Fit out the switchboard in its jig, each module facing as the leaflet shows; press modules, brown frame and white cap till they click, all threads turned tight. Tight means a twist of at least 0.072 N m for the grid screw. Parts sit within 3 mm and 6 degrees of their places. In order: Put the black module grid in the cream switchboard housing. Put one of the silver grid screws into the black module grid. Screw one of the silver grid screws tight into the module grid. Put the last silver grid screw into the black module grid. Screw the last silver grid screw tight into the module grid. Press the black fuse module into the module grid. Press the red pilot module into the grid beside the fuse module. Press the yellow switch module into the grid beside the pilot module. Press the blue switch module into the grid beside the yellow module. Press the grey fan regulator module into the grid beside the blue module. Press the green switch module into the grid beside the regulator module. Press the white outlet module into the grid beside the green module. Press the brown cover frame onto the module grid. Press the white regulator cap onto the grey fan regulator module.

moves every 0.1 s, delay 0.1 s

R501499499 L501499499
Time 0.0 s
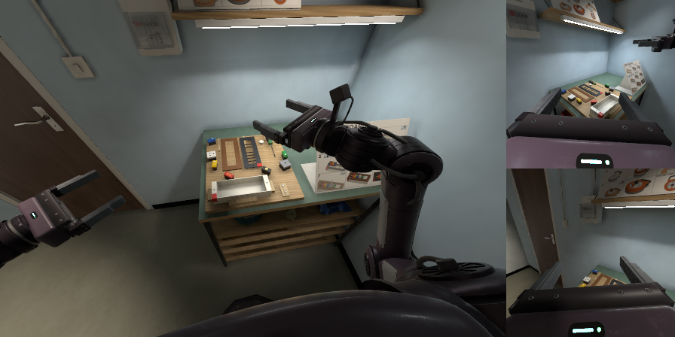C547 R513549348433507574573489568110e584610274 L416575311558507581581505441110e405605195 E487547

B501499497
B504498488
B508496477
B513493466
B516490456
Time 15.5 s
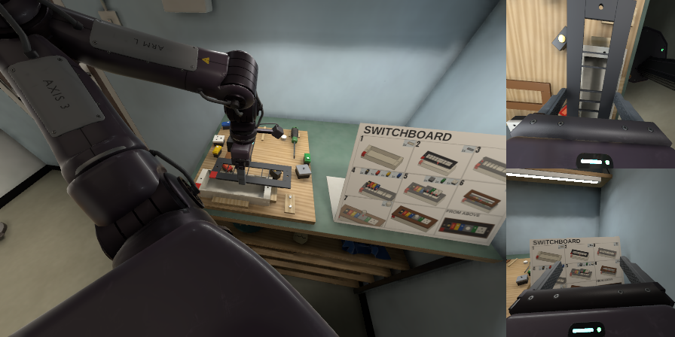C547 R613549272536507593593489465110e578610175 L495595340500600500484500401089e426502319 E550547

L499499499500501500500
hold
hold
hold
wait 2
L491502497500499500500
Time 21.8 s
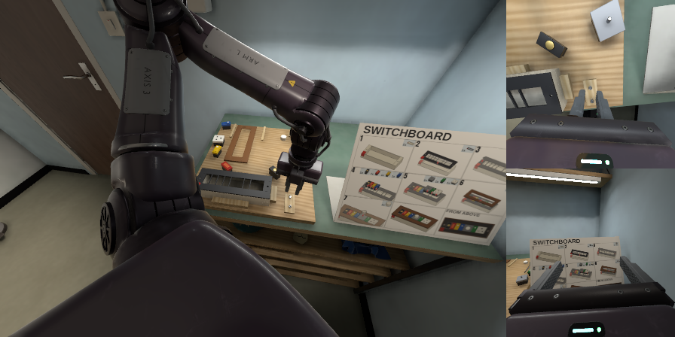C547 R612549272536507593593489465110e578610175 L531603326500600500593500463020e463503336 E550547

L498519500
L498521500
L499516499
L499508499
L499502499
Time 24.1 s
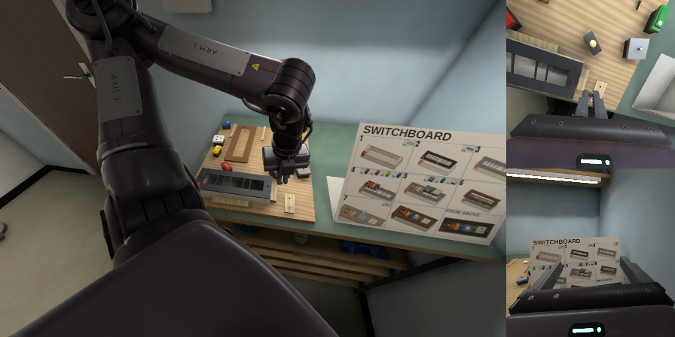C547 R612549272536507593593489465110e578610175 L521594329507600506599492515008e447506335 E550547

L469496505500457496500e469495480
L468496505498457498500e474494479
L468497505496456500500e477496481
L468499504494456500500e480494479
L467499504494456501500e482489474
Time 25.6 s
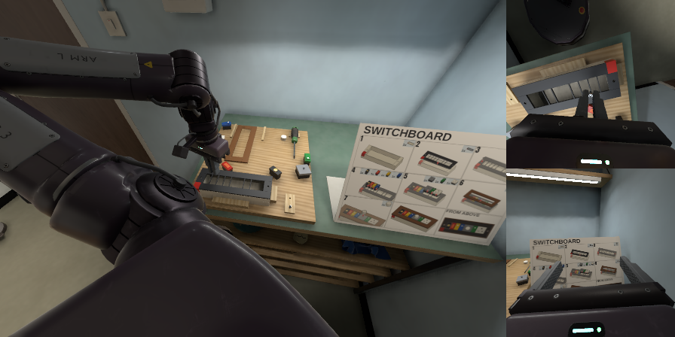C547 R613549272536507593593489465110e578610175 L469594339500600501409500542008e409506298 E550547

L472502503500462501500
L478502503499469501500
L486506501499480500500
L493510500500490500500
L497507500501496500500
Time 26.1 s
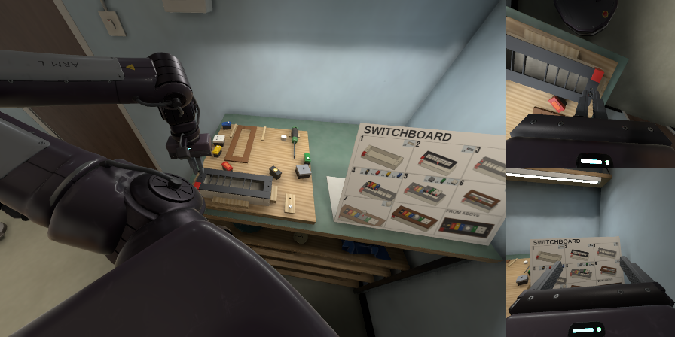C547 R613549272536507593593489465110e579610175 L457597341500600499401500487008e406508290 E550547

hold
L500499499500500500500
hold
hold
hold
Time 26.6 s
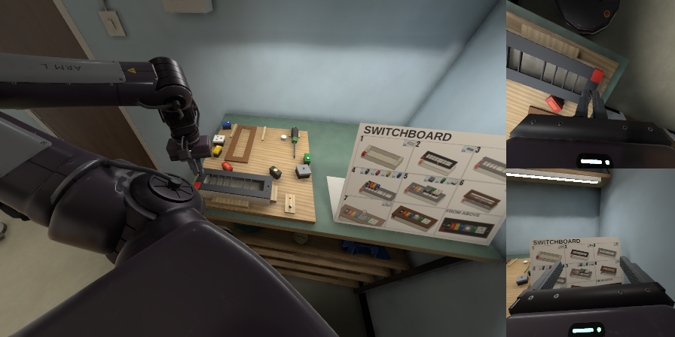C547 R613549272536507593593489465110e578610175 L457598341500600500401500485008e406509291 E550547

hold
hold
hold
L500499498
hold
L500499498
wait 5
L499504499
L499509499
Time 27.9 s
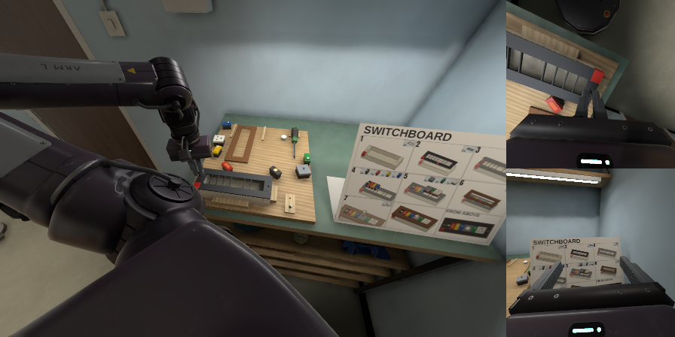C547 R613549272536507593593489465110e578610175 L457598340500600500401500485008e406509290 E550547

L500510500
L500509499
L499505499
hold
hold
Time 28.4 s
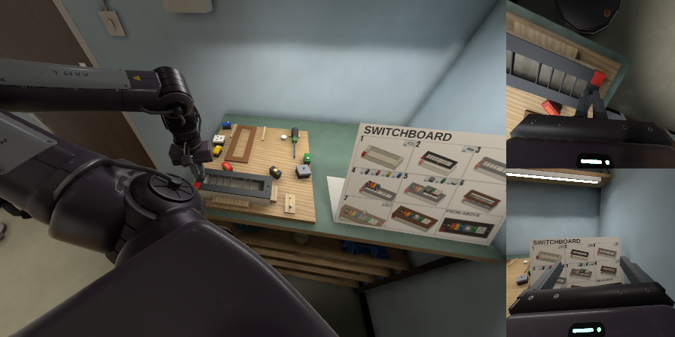C547 R613549272536507593593489465110e578610175 L457603341500600500401500485008e406510292 E550547

hold
L500500499501525500500
L500500499501550500500
L500500499500557500500e501499501
L500500499500557500500e497506503
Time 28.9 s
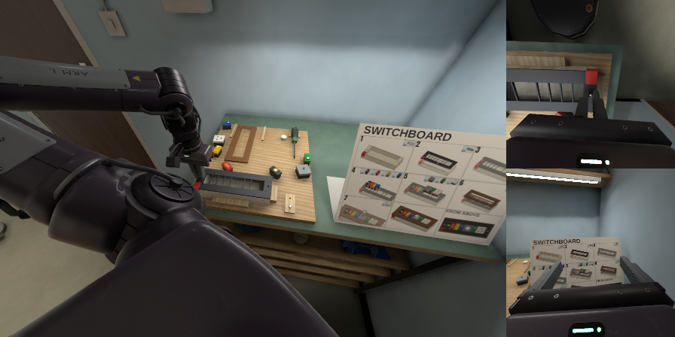C547 R613549272536507593593489465110e578610175 L457603341500600500405500533008e406508292 E550547

L500500499500557500500
L499500499500558500500
L499500499500558500500e503496500
L500500499500557500500e497507503
L500500499500557500500
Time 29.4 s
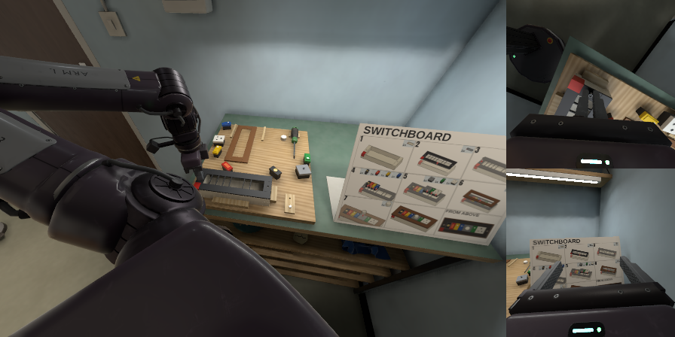C547 R613549272536507593593489465110e578610175 L457603341500600500486500599008e406508292 E550547

L500500499500558500500
L499500499500558500500
L499500499500557500500e499503502
L499500499500557500500e496509503
L500500499500558500500
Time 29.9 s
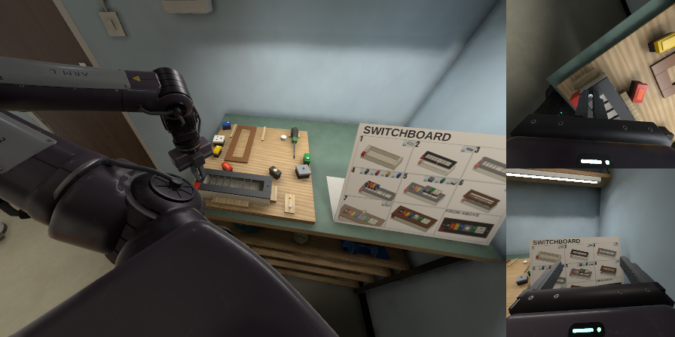C547 R613549272536507593593489465110e578610175 L457603341500600500582500557008e406508292 E550547

L500500499500558500500
L500500499500558500500e501498501
L500500499500558500500e496507502
L500500499500557500500
L499500499500557500500
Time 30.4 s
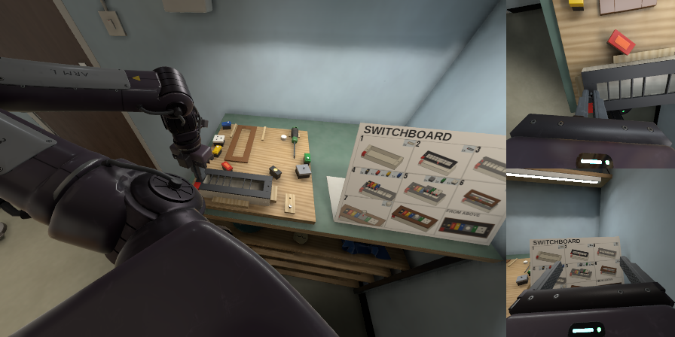C547 R613549272536507593593489465110e579610175 L457603341500600500588500452008e406509292 E550547

L499500499500558500500e502495500
L500500499500558500500e496507503
L500500499500558500500
L500500499500558500500e501499501
L500500499500557500500
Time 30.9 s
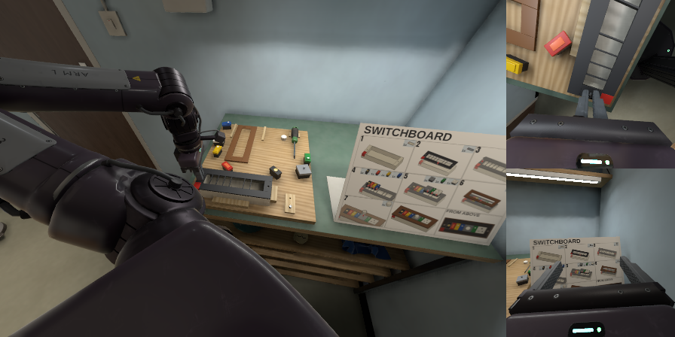C547 R613549272536507593593489465110e579610175 L457603341500600500496500400008e406509292 E550547

L500500499500557500500
L499499499500554500500e502498501
L499499499500533500500
L499499499500511500500
hold
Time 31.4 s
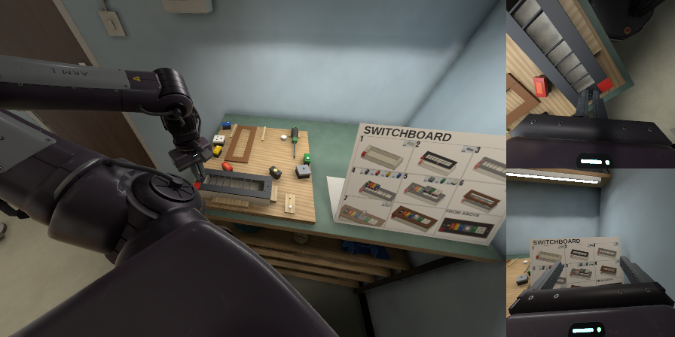C547 R613549272536507593593489465110e578610175 L457603341500600500423500436008e407507291 E550547

L500499499
L500499499500500500510
L500499499500500500506
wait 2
L499500499500496500500
L499500499500475500500
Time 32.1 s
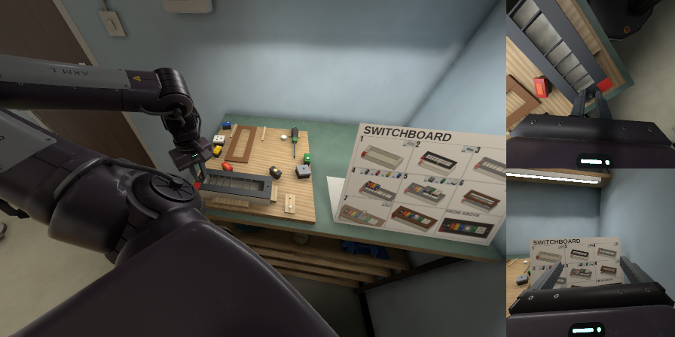C547 R613549272536507593593489465110e578610175 L457603341500600500423500437018e407507291 E550547

L500499499500453500500e496509503
L500499499500444500500
L500499499500443500500
L500499499500442500500
L499500499500442500500
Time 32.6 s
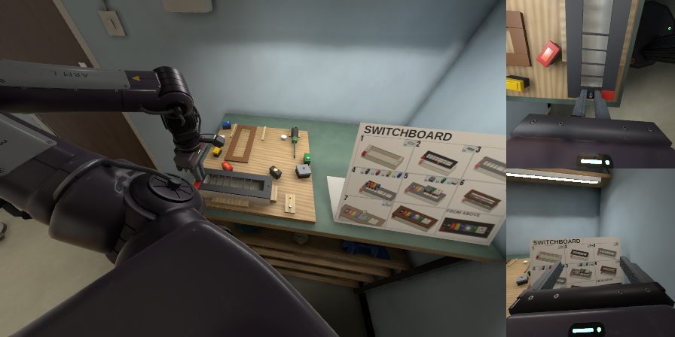C547 R613549272536507593593489465110e579610175 L457603341500600500493500400014e405510292 E550547

L499500499501443500500e496510503
L500499499501443500500
L500499498500442500500
L500499498500442500500e503494500
L500499499500442500500
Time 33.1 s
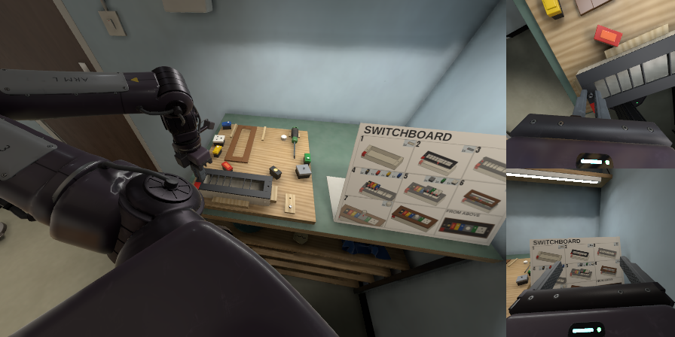C547 R613549272536507593593489465110e579610175 L457603341500600500586500449014e403514293 E550547

L500499499500442500500
L500500499500442500500
L499500499500442500500
L499499499500442500500e503493499
L500499499500443500500
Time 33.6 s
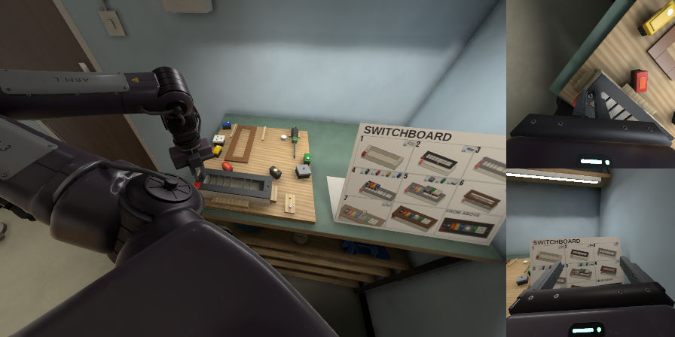C547 R613549272536507593593489465110e578610175 L457603341500600500584500555014e403515293 E550547

L500499498500443501500
L500499499500442500500
L500500499501442500500e500500500
L499500499500443500500e504494499
L500499499500443500500
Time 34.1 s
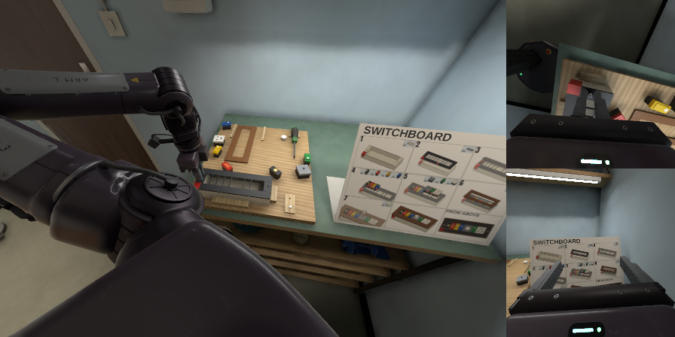C547 R613549272536507593593489465110e578610175 L457603341500600500489500599014e404514293 E550547

L500499498500442500500
L500499498500442500500
L499499499500442500500e499502502
L499499499500442500500e503493500
L500500499500446500486
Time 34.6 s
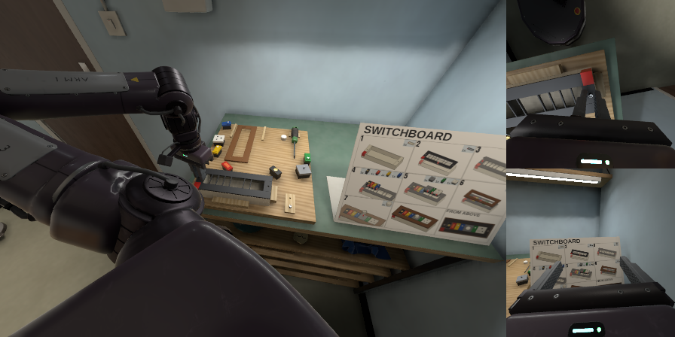C547 R613549272536507593593489465110e579610175 L457603341500600500406500535014e403514293 E550547

L500499499500467500500
L500499499500489500500
hold
hold
hold
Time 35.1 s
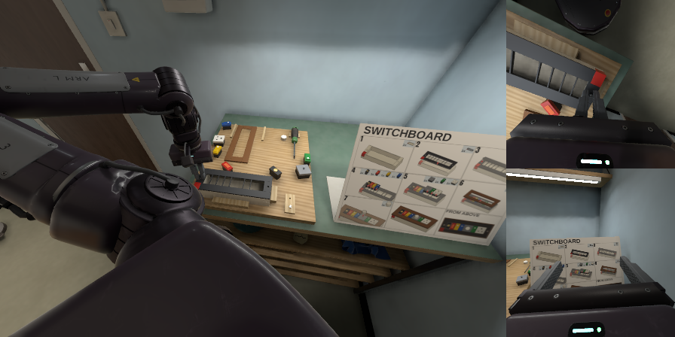C547 R613549272536507593593489465110e578610175 L457603341500600500401500484008e404513293 E550547

L500500499500504500500
L500500499500524500500
L500500499500546500500
L500500499500556500500
L499500499500558500500
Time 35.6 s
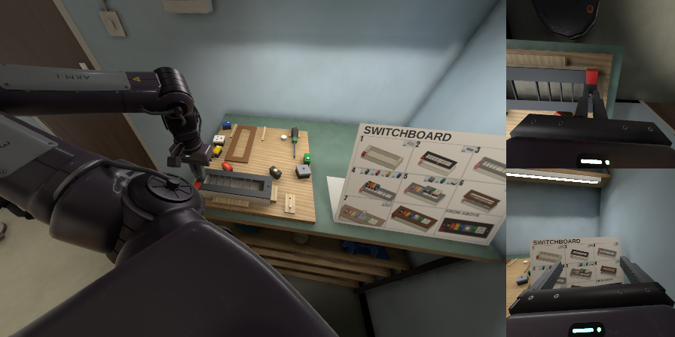C547 R613549272536507593593489465110e578610175 L457603341500600500405500531008e405512293 E550547

L499500499500558500500
L499500499500558500500
L499500499500557500500
L499500499500557500500e498505501
L500500499500558500500
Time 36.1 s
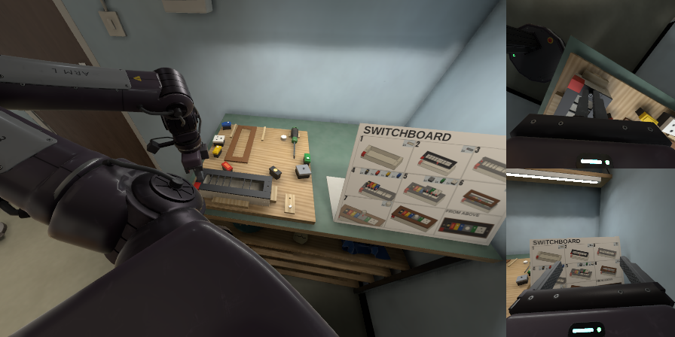C547 R613549272536507593593489465110e578610175 L457603341500600500485500599008e407508292 E550547

L500500499500558500500
L500500499500558500500
L500500499500558500500e498503502
L500500499500558500500e495509503
L499500499500558500500
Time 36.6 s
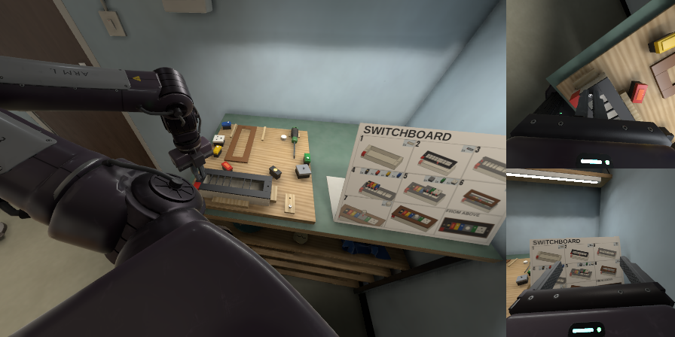C547 R613549272536507593593489465110e578610175 L457603341500600500582500558008e406508292 E550547

L499500499500558500500
L499500499500557500500e502498501
L500500499500557500500e496507503
L500500499500558500500
L500500499500558500500
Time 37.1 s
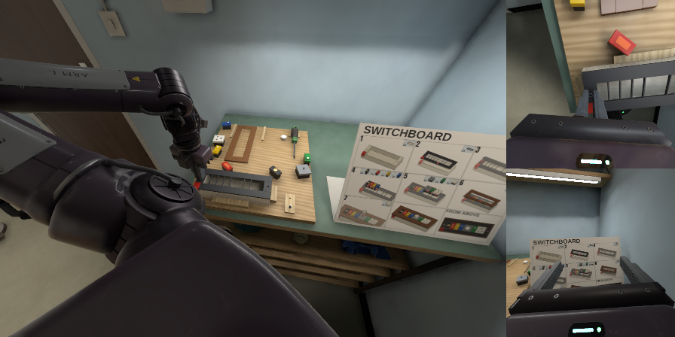C547 R613549272536507593593489465110e579610175 L457603341500600500588500453008e406509292 E550547

L500500499500557500500e503496501
L500500499500558500500e497507503
L499500499500558500500
L499500499500558500500e502500502
L500500499500557500500
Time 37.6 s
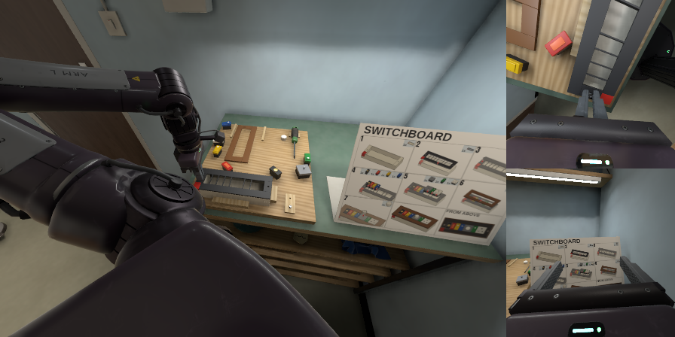C547 R613549272536507593593489465110e579610175 L457603341500600500497500400008e406509292 E550547

L500500499500557500500
L500500499500554500500e499503503
L500500499500534500500e495510504
hold
hold
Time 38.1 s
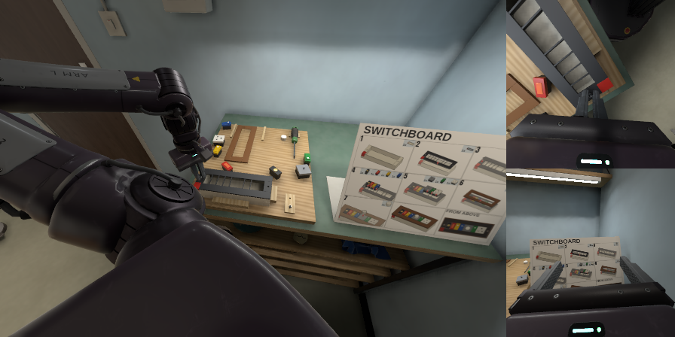C547 R613549272536507593593489465110e579610175 L457603341500600500423500436008e406509292 E550547

hold
L499500499500500500510
L499500499500500500506
hold
hold
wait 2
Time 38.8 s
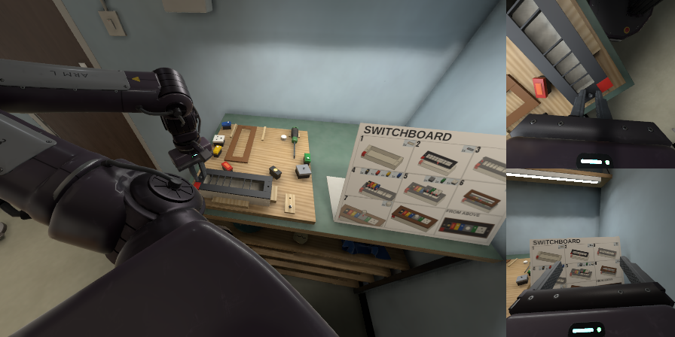C547 R613549272536507593593489465110e579610175 L457603341500600500423500436018e406509292 E550547

hold
hold
L500499499500487500500
L500499499500463500500
L500500499500447500500
L500500499500443500500
